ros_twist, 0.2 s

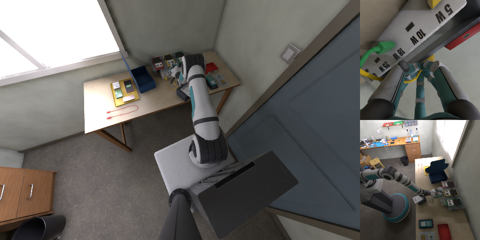R 867 -201 949, 97 -11 -20, 19 -8 98, 4, tips 0 -10 145, 11 -3 146, 6 8 145, -5 8 145, -11 -3 146. Base. Camera 2 157 1692, 41 -21 -89, -44 -90 0

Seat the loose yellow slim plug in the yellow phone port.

twist: {linear: {x: 0.002, y: -0.001, z: 0.001}, angular: {x: 0.00, y: 0.00, z: 0.00}}
gripper: {position: 0.000}
thumb: {thumb_x: 0.000, thumb_y: -0.095, thumb_z: 0.077}
index: {index_x: 0.130, index_y: -0.040, index_z: 0.130}
middle: {middle_x: 0.074, middle_y: 0.096, middle_z: 0.118}
ring: {ring_x: -0.073, ring_y: 0.100, ring_z: 0.122}
little: {little_x: -0.126, little_y: -0.042, little_z: 0.130}
cmd_vel: {linear: {x: 0.000, y: 0.000}, angular: {z: 0.00}}
